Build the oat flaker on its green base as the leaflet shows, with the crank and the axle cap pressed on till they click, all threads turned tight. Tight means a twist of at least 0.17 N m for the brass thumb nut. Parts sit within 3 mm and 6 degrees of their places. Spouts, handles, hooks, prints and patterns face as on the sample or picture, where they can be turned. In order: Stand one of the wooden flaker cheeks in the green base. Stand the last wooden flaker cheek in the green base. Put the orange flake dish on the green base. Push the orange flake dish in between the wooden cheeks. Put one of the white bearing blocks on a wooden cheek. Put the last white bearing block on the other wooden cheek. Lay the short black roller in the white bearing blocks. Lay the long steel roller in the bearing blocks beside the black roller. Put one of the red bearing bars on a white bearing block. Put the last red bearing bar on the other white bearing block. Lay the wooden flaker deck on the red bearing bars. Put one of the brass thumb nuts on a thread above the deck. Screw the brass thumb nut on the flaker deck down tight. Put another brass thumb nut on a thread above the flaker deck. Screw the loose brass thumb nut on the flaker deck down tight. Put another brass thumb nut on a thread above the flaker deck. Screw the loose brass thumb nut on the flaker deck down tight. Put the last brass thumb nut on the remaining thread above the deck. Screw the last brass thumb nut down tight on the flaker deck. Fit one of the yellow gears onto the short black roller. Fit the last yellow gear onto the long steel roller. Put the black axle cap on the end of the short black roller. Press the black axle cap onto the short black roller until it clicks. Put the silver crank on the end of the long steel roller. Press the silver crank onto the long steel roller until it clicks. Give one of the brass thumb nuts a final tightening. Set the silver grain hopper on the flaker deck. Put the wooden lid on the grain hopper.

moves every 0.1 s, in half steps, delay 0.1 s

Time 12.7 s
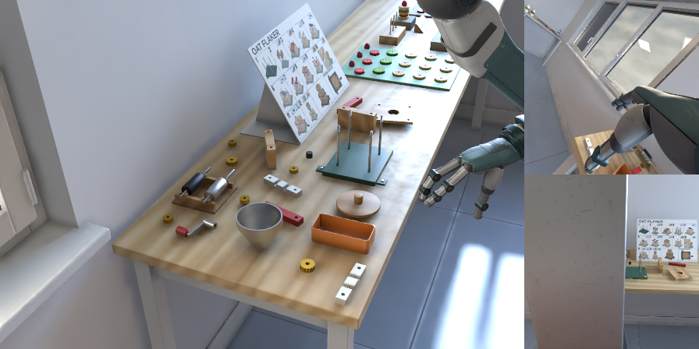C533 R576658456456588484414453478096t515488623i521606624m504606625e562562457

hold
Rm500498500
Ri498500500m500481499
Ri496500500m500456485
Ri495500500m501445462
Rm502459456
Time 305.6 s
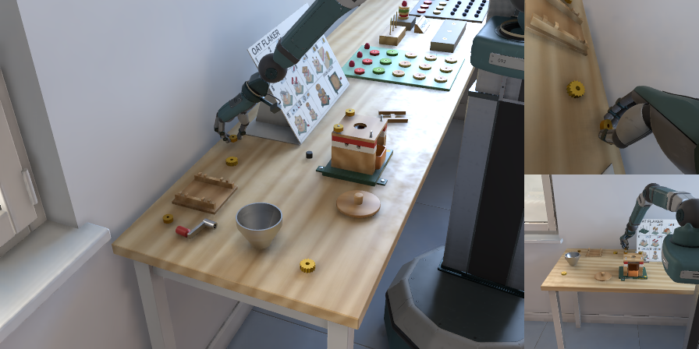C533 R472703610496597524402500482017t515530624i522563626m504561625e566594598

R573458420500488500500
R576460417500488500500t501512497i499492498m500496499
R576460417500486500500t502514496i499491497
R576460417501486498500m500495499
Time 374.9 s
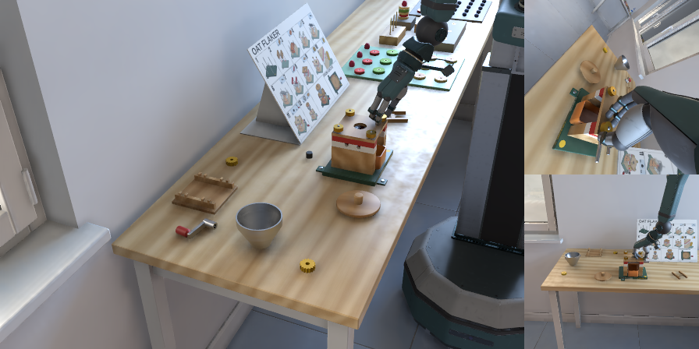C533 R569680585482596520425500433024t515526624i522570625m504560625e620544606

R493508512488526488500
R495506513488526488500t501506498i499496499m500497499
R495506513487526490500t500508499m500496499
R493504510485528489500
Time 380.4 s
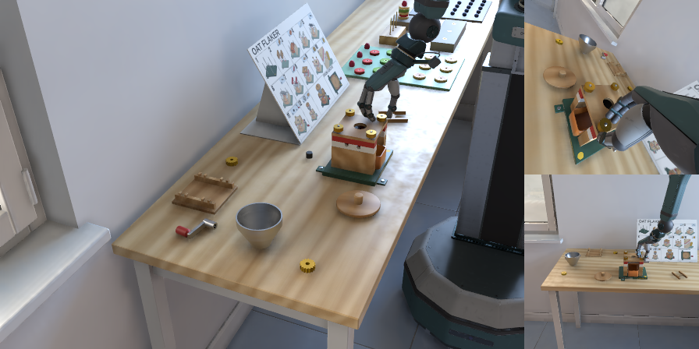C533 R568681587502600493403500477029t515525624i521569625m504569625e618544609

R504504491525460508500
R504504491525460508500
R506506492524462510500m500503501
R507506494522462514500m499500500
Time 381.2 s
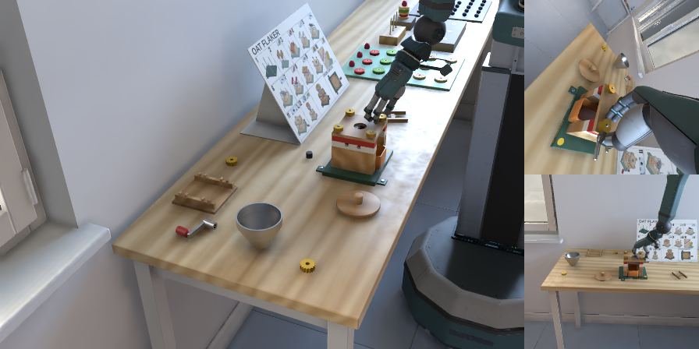C533 R568681586479595522428500430030t515525624i520568625m504571626e619544606

hold
hold
R506510500t500505500i501495500m500495500
R507512499
Rt500505500i500494500m500495500
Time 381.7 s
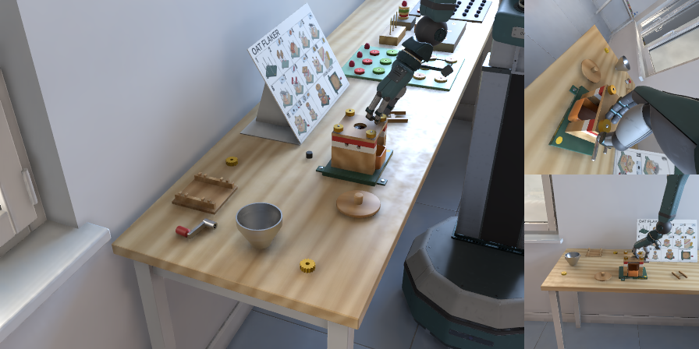C533 R568680586478595522429500430027t515526624i521568626m504568625e619544606

Rt500499500i501494500m500495500
Ri501493499m500495500
Rt501500499i501492499m500495500
Ri501492499m500495500
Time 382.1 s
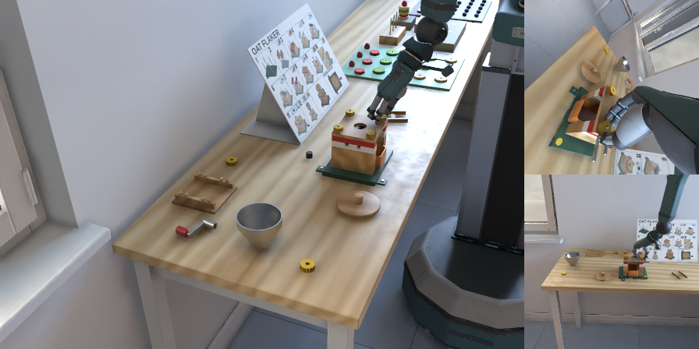C533 R568680585478595522429500430023t514525625i520565626m504561625e619544606

Rm500495500
Ri501492499m500495500
Ri501492499m501500500
Ri501492499
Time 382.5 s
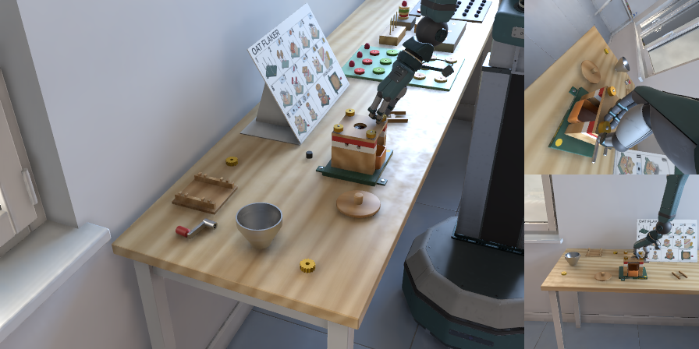C533 R568680585478595522429500430020t514524624i521562626m504556626e619544605

Ri500491499m500501499
Ri500490499
Rt501510499i500491497m500497499
R506514507499508493500t503526492i499482491m500492496
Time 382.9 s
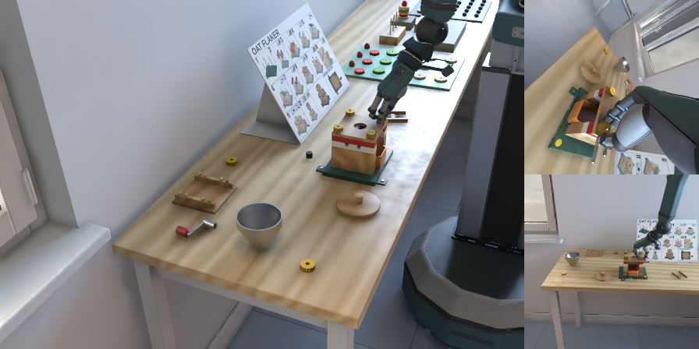C533 R568680585478595522429500429019t514524624i521559627m504557625e620544605

R505514509492516488500t505539484i498472485m501487494
R502514510491522485500t506541481i498470484m501486493
R501512509489524485500t508541481i498470484m501485493
R502512510488524486500
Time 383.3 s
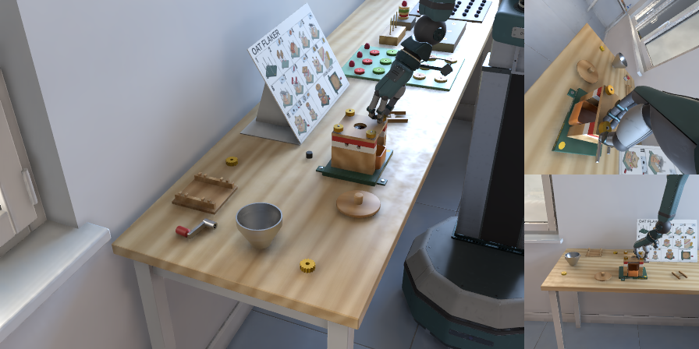C533 R568680585485597518422500437015t512527624i521557626m505556625e620544606

R502512510488524488500
R502510510488524488500m500484492
R502510510488526488500
R502510512485526489500t513539482i497471485
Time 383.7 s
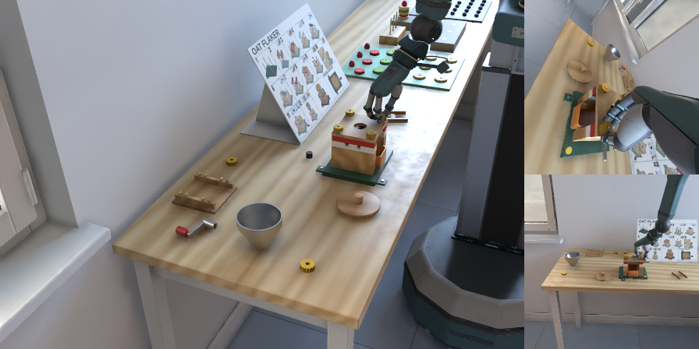C533 R568681585495599510413500451013t509528623i522557626m502556625e619544607

R500508511486526492500
R502508510486526492500
R502508510485526494500i496469483m504488494
R502508510485526494500
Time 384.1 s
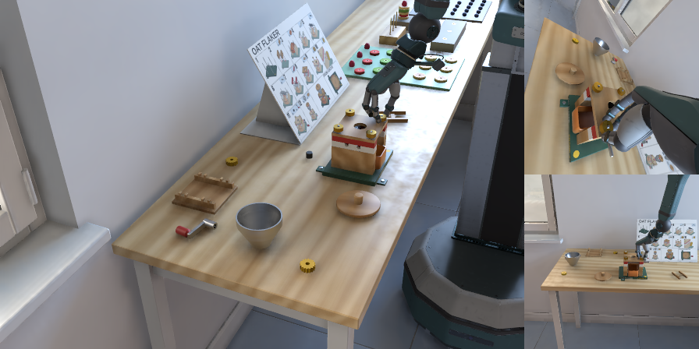C533 R568681586501600499405501468011t509530623i522558626m501553624e619544608

R502508510485526494500t515538482i496468483
R502508510483526495500
R505508509482526497500
R505508509482526497500
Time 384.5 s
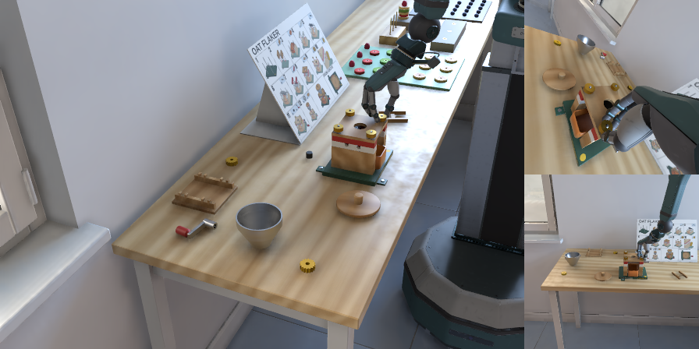C533 R568681587503599487401501486011t510530623i523558626m503554624e618544609

R505508509482526497500t515537482i496466481
R505508509481524499500
R506508507483524499500
R506508507483522499500t516538482i497467483
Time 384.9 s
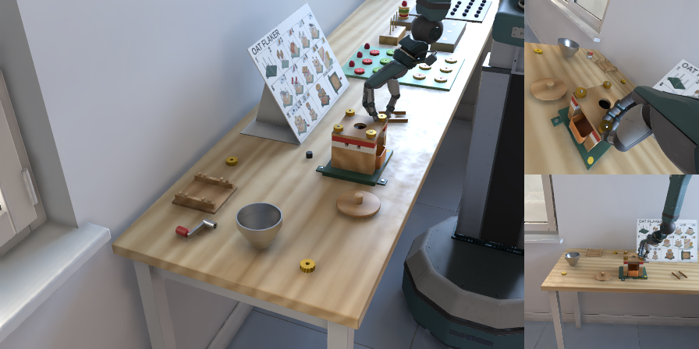C533 R568681587500596473400501503011t510530623i523559627m504553623e617545610

R506508507487518499500
R506506507492510499500i497465481
R505506504
hold
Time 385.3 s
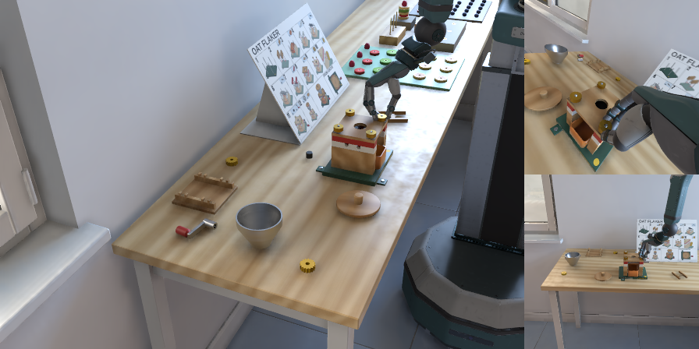C533 R568681587496594465401501514011t511530623i522559627m504553623e616546610

hold
R500500500500500500500t516538481i497464480m501490495
hold
hold
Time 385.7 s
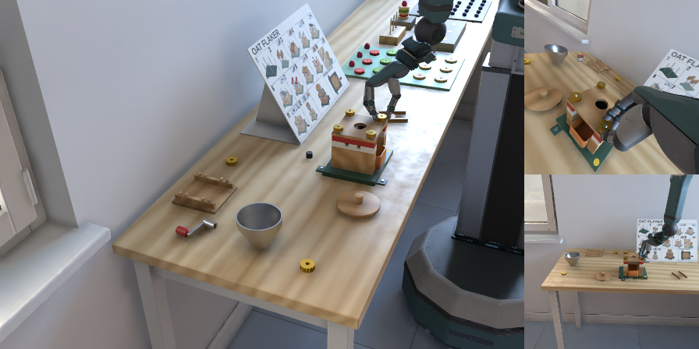C533 R568681587496594465401501514011t511530623i522559627m504553623e616546610

hold
R500500500500500500500t517538481m501490496
hold
hold
hold
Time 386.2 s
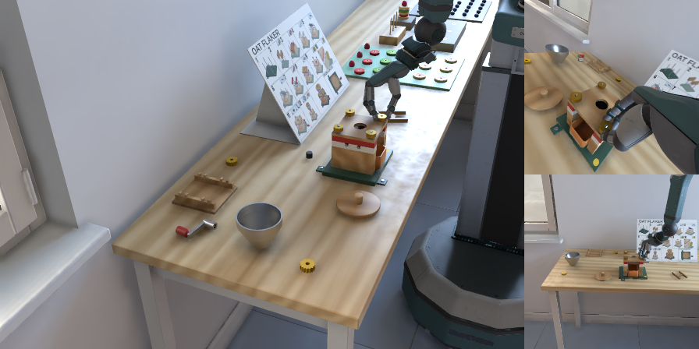C533 R568680587496594466401501513011t511530623i522559627m503553623e616546610

Rt514529489i497473488m501493497
Rt504509498i499492497m501498499
Rt500499500i500501500m500501500
Rt500497500i499503500m500503500
Rt501495499i499506499m499506500
Rt503491500i499513498m500515501
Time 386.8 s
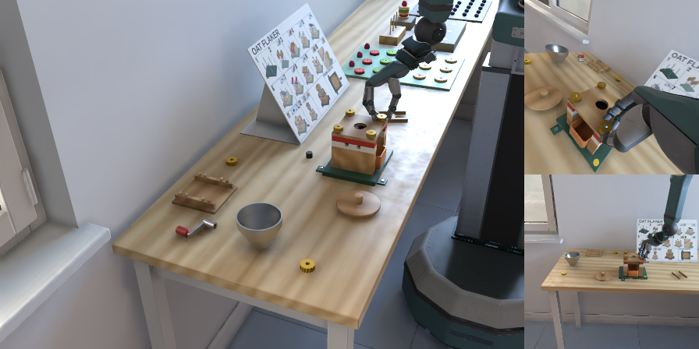C533 R568680587496594466401501513017t510527623i522562627m503555623e616546610

Rt504493501i499510498m501517502
Rt503499501i500504499m501516502
Rt502504501i500498500m502512502
hold
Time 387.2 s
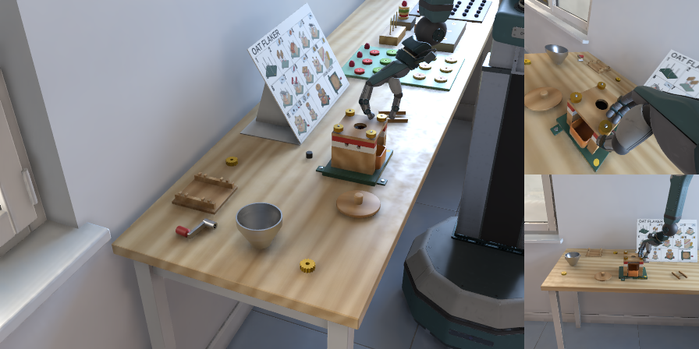C533 R568680587496594465401501514035t514521624i521572625m504570624e616546610

R501504498503498499500m502506502
R502506496510488498500i500499500m501503502
R502508494520476498500
R501508492526468500500m500501503
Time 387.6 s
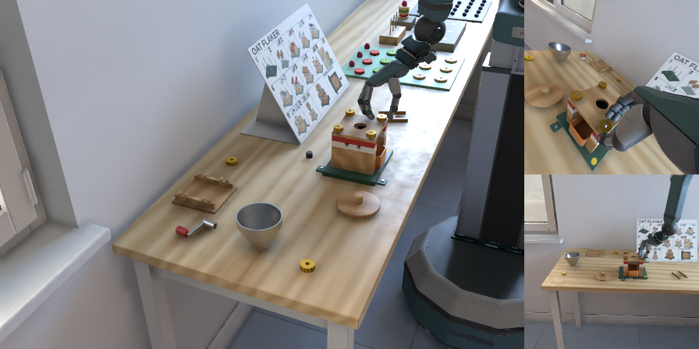C533 R568680588498595470400500508032t515524624i521569625m506573624e617545610

R501508487529464499500
R502508486528462501500m499501503
R502508486527460503500
R504508484526460505500m499502503
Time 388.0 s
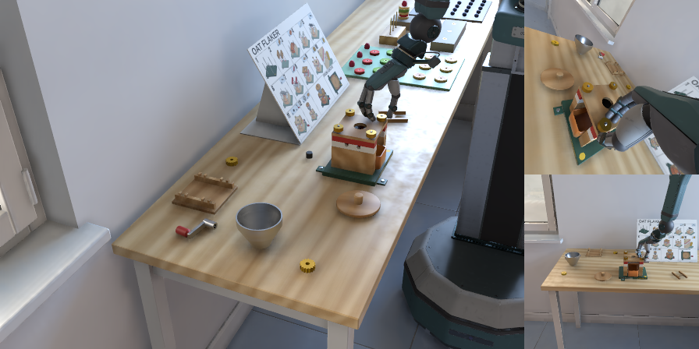C533 R568681588502599490402500481030t515524624i521569625m504569625e618544610

R505506487526460506500
R505506489525462508500
R505508489525462508500
R507508490524460510500m500504501
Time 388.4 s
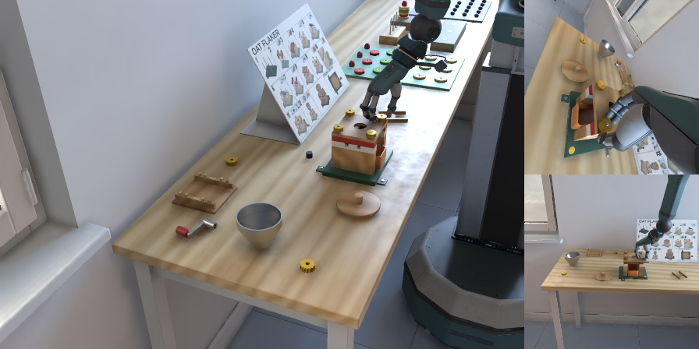C533 R568681587496600508411500454030t515524624i521569625m504569627e619544608

R508510491523462512500
R509510493521464513500m501500499
R510510498519470510500m500497498
R507510499511482505500m500497498
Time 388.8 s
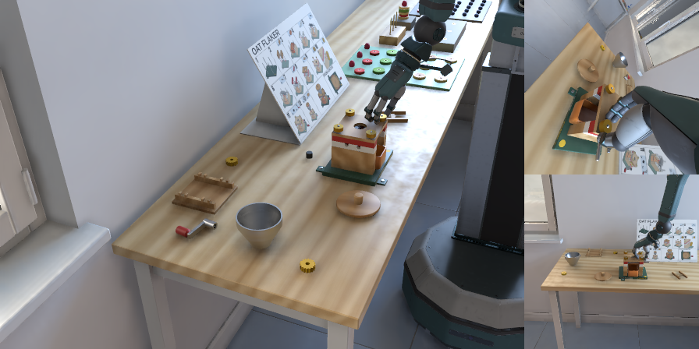C533 R568681586480596522427500431030t515524624i520568625m504571626e619544606

hold
Ri502501501
hold
Rt500505500i501497501m500495500
R504512500i501496500
Rt500502500i501495500m500495500
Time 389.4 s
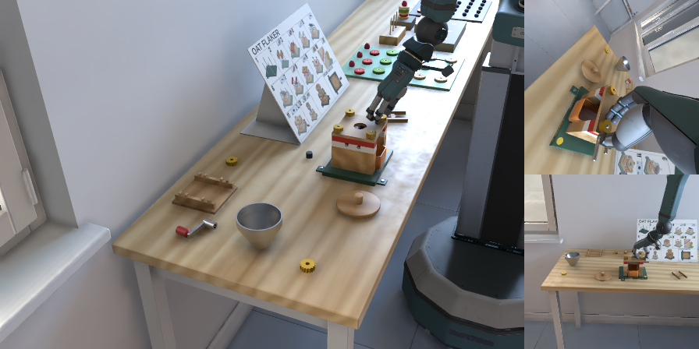C533 R568680586478595522429500430028t515525624i520567625m504568625e619544606

Rt500499500i501494500m500495500
R506514502503498497500m500495500
R506514502i501494500m500495500
Ri501493500m500495500
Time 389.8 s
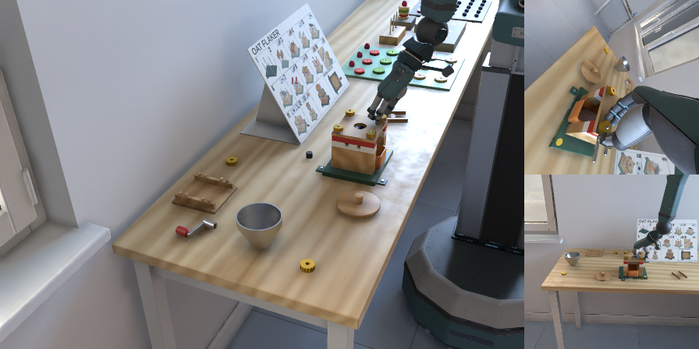C533 R568680585478595522429500429024t514524625i520565626m504561625e619544605

Ri501492499m500495500
Ri501490499m500497500
Ri501490498m500500499
Ri501489498
Ri501489498
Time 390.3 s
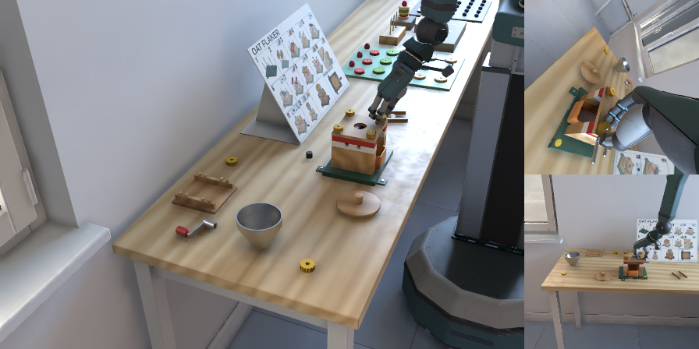C533 R568680585477595522429499429022t514523625i520562627m504557626e620544605

hold
Rt501513497i500490496m500497499
R506516507502502494500t503529491i499481491m501492496
R505516509498508490500t505542483i499472486m501487494
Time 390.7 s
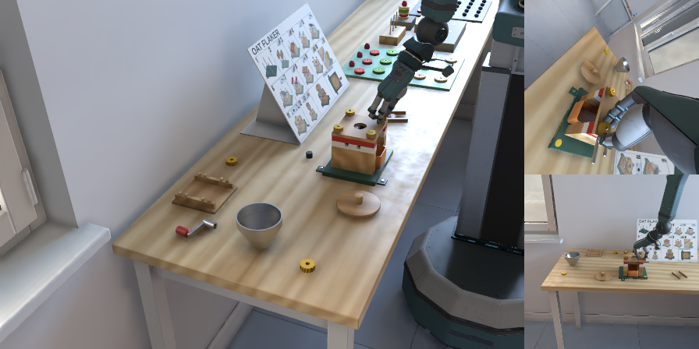C533 R568680585477595522429500429019t515524625i521558627m504558625e620544605

R503514508492516488500t505542481i499471485m501486494
R501514509490522487500i499470485m501486493
R500512511488524486500i499471485m501485492
R501512509488524486500
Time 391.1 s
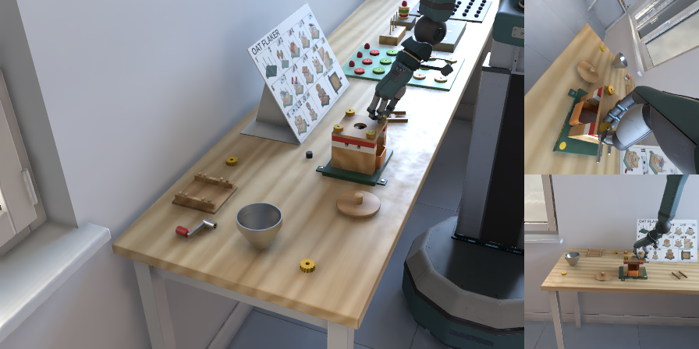C533 R568680585485597518422500437015t514527624i521557626m505558625e619544606

R501512509488524486500
R500512511488526488500
R502512512487526490500t508540481m498483492
R502510512487526490500
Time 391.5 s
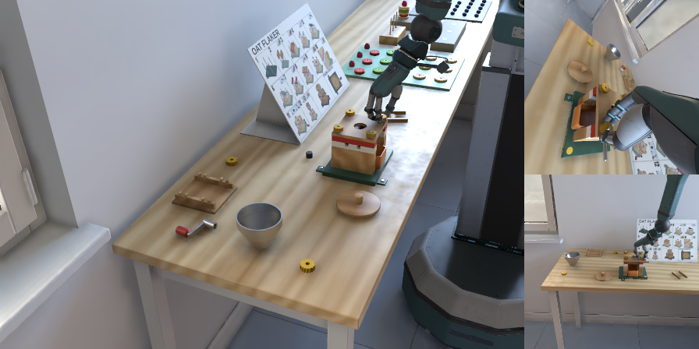C533 R568681585496600508411500454015t511528624i522556626m508559625e619544607

R502510512486526492500t511540481i497473486m497481491
R502510512485526494500
R502510512485526494500
R503510514483526493500t514540481m494480490
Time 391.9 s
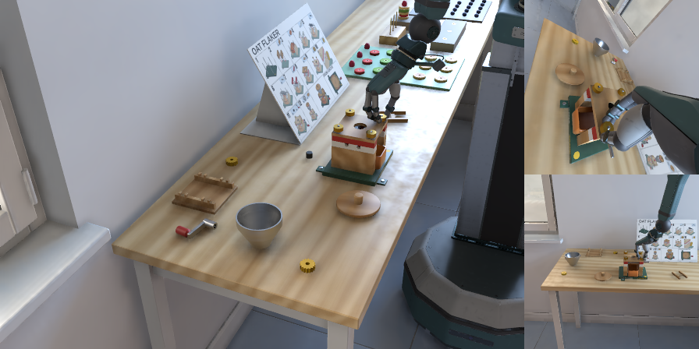C533 R568681585501600499405500468014t510528624i522556626m511560625e619544608

R503510514483526493500
R503510514483526493500t516540481m494478489
R505510515483526495500t510540481i496473485m494484493
R505510515482526497500
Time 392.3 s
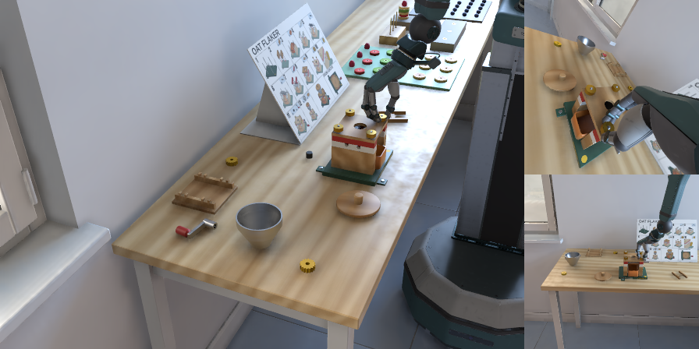C533 R568681586503599486401501486014t509528624i523555626m510560625e618544609

R506512518482526497500
R506510518482526497500
R506510518482524497500
R506510518484522497500
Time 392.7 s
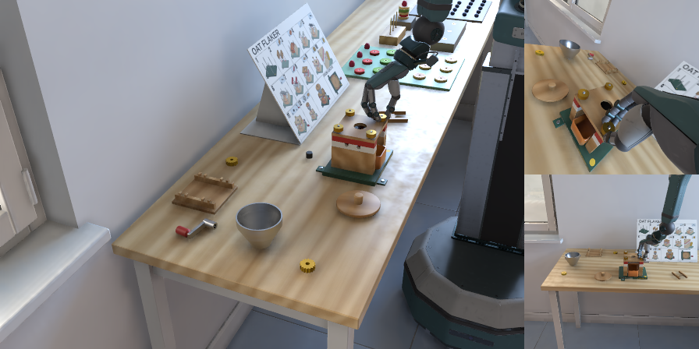C533 R568680586499596473400500503012t505530623i523554625m505560624e617545610

R506510518486518498500
R506510516493512497500
R507510514497506497500
hold
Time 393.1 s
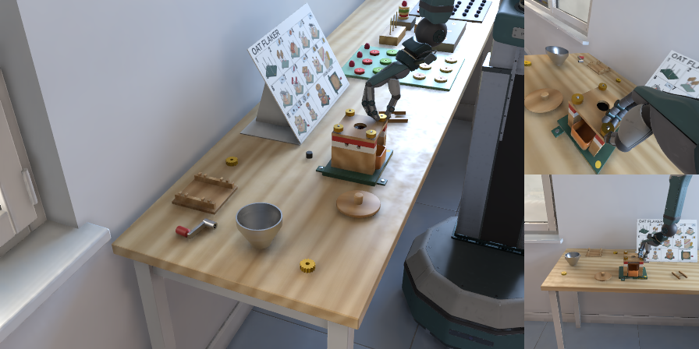C533 R568680586495593465401500514012t504530622i523555626m505559625e616546610

hold
R498500504500500500500
hold
hold
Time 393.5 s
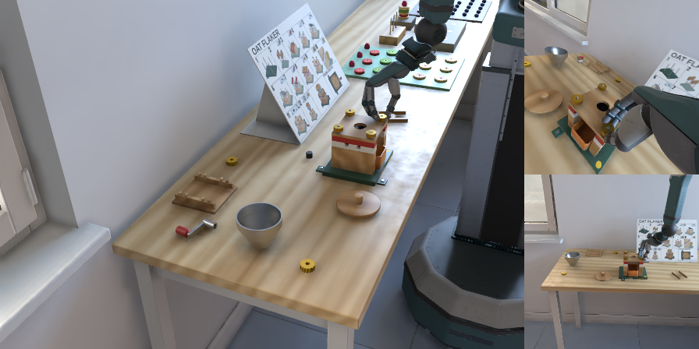C533 R568680586495593464401500514012t504530622i523555626m505558625e616546610

hold
R501502503
R499500502500500500500
hold
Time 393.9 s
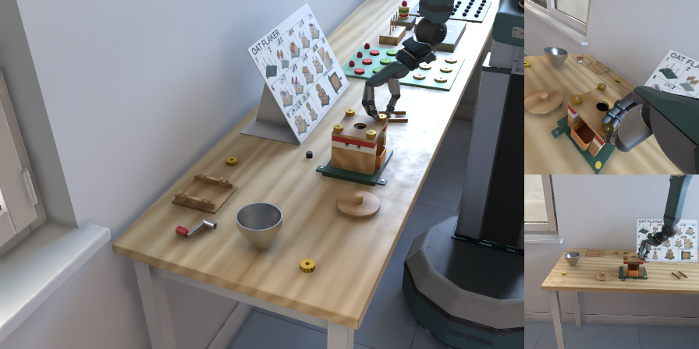C533 R568680586495593464401500515012t504530623i523555626m505558625e616546610

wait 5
R500500500
Rt512532488i496478490m500488495
Rt504513497i498491497m500495498
Rt500499500i500501500m500501500
Rt500497500i500503500m501503500
Rt501496500i500505500m500505500
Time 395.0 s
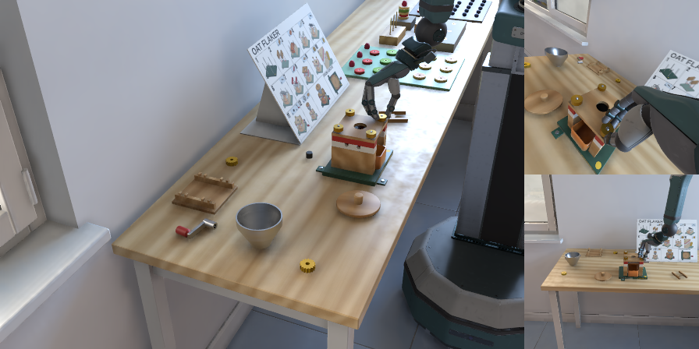C533 R567680586494593464401500514014t503528623i523556626m504558625e616546610

Rt506493501i500514499m500511500
Rt509494501i498513499
Rt508499501i498508499
Rt506503501i499501500m500504500
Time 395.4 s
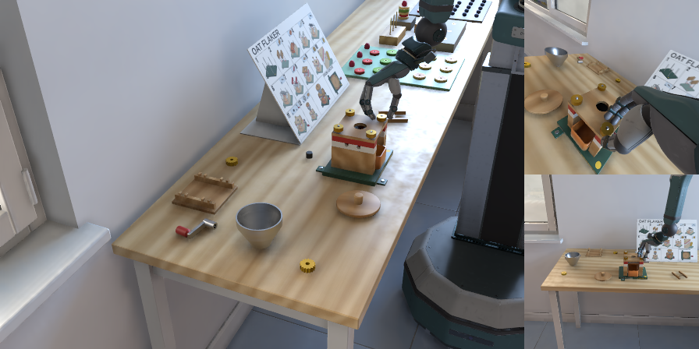C533 R568680586495593464401500514031t509522624i523568625m504568625e616546610

hold
Rm500501500
R502506501510490496500t501501500m500499500
R506512502523476497500i499500500
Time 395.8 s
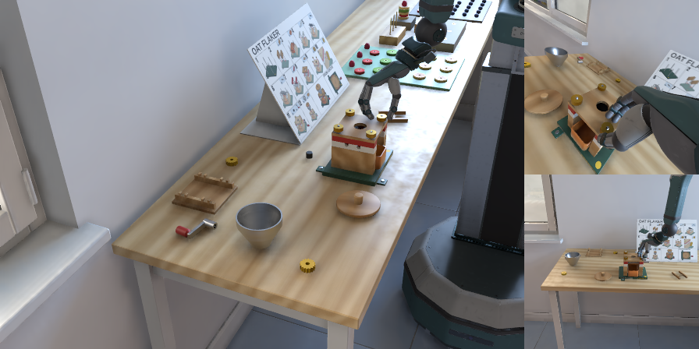C533 R568680586495593464401500514031t514524625i522569625m504571625e616546610

R504512500529466499500m499498501
R504510495529464499500
R503510493529464499500
R504508491528462501500
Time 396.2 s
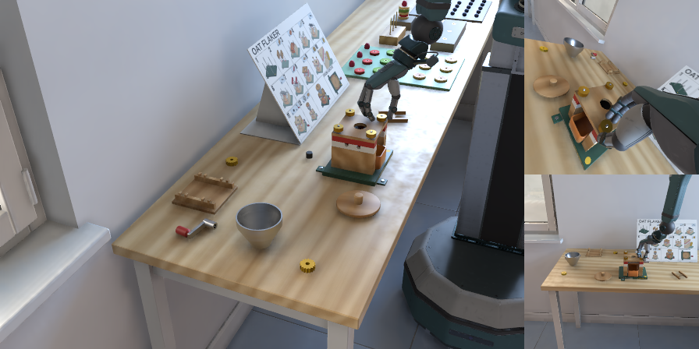C533 R568681587501598481400499493029t515524624i521569625m504569624e617545610

R507508490526462505500m499500502
R507508490524462506500m500501502
R507508490525462508500i501500500m500502502
R507508490525460508500m500503502
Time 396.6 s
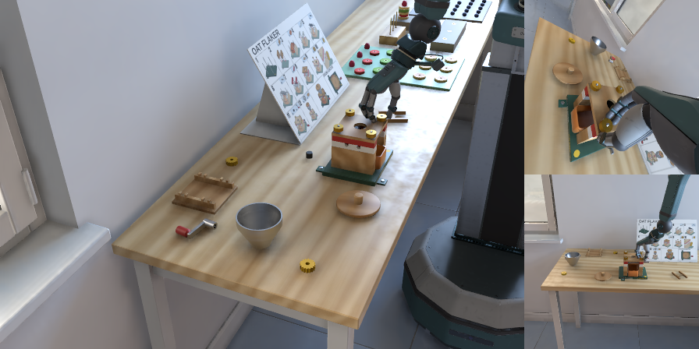C533 R568681587500600501406500466028t515525624i520569625m503567625e618544608

R508510492524460510500i501500501m500502501
R508510492523462512500i501500501m501502500
R509510495523464512500m501500499
R508512497519468510500i502501501
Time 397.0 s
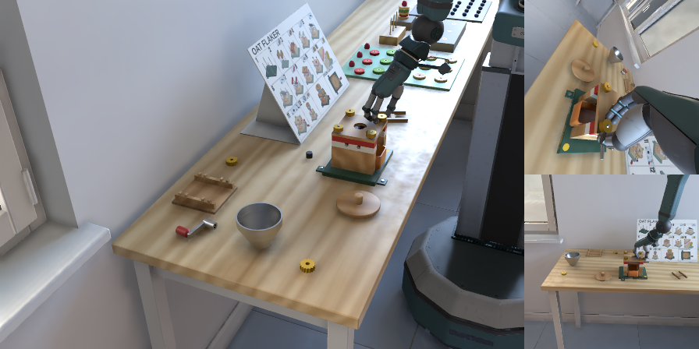C533 R568681586488598516419499441029t515525624i520568625m504570627e619544607

R508512497513480505500m500499499
hold
Ri502502501
hold
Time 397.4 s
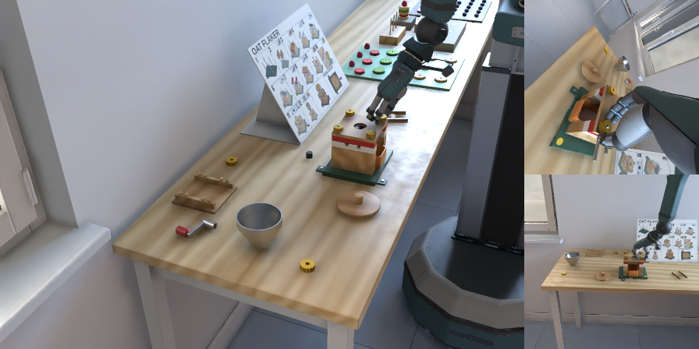C533 R568681586478595522429500430028t515525624i520567625m504569625e619544606

Ri503503501
R504514502503498497500
hold
Ri502504501
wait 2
Rt500505500i501497501m500495500
R504516500i500496500
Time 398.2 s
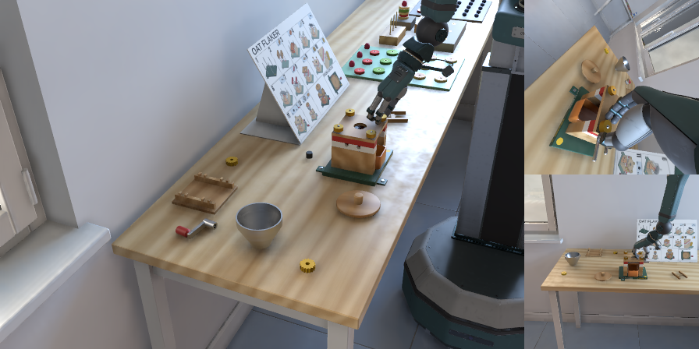C533 R568680586478595522429500430028t515525624i521567625m504568625e619544605

Rt500501500i500495500m500495500
R506518502i501494500m500495500
Rm500495500
Ri501494500m500495500
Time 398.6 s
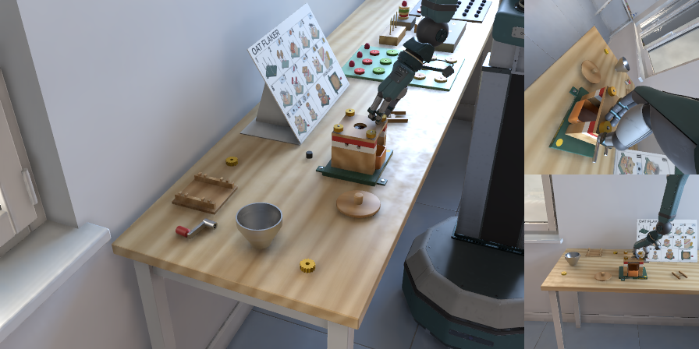C533 R568680585478595522429499429024t514524625i520565626m504562625e619544605

Ri501492500m500495500
Ri501492499m500495500
Ri501490499m500499500
Ri501489498
hold
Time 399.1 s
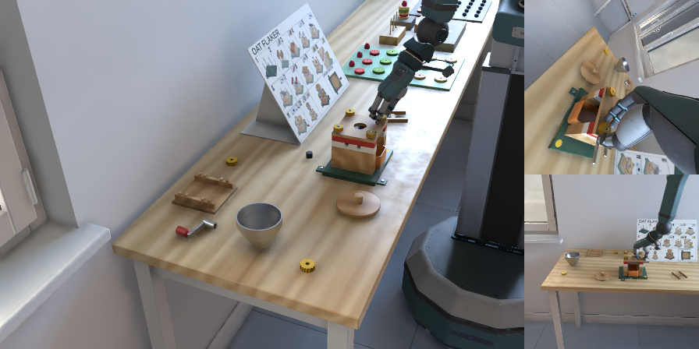C533 R568680585477595522429499429022t514523625i520563627m504557626e619544605

Rt501504499i501489498m500498499
Rt502520495i501483494m500493497
Rt504535488i500473489m500489495
R505518509499508491500t506545480i499468483m501485492
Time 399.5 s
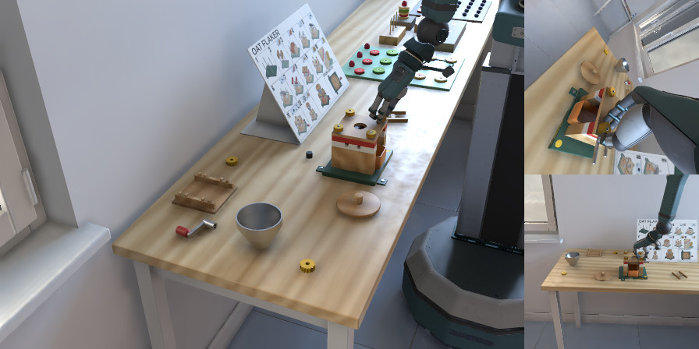C533 R568680585477595521429499429017t514525625i520558626m504557625e619544605

R502518510495516487500
R500516511491520485500
R501516509489524485500
R501516509488524486500m500484492
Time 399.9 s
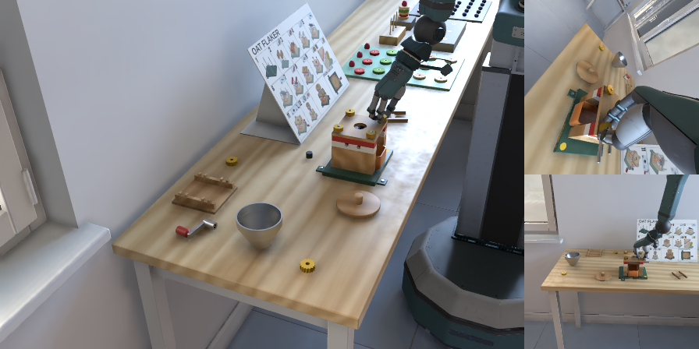C533 R568680585486597517421500438014t516527624i521556626m505557625e619544606

R502516512488524488500
R502514512488526488500
R501514513486526487500
R501514513485526489500
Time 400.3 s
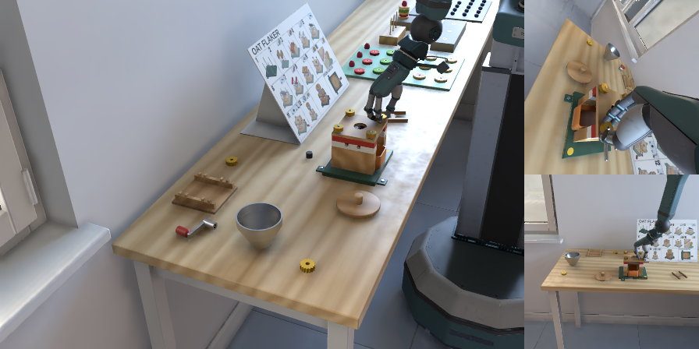C533 R568681585496600509412500453014t513528624i522555625m506558626e619544607

R501512513486526492500
R501512513486526492500
R501512513483526493500
R503512514483526493500
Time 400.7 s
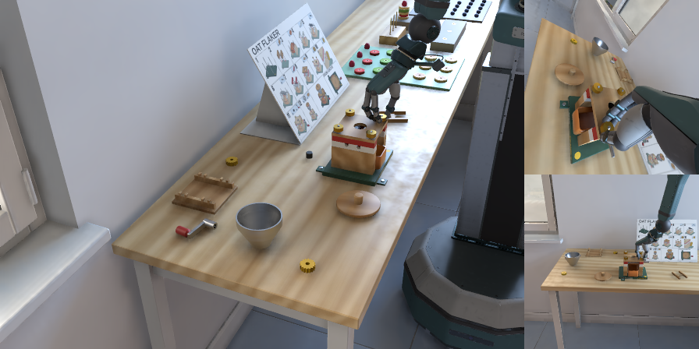C533 R568681585501600498405501470014t511528624i522555625m506559626e619544608

R503512514483526493500
R503514514483526493500
R505514515483526495500
R505514515482526497500
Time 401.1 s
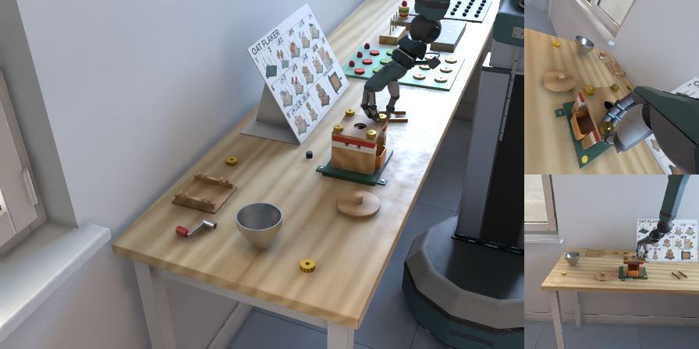C533 R568681586502599485401500487013t509529624i523555625m506559625e618544609

R506514516482526497500
R506514516480526496500
R506514516480526496500
R508514517482524497500
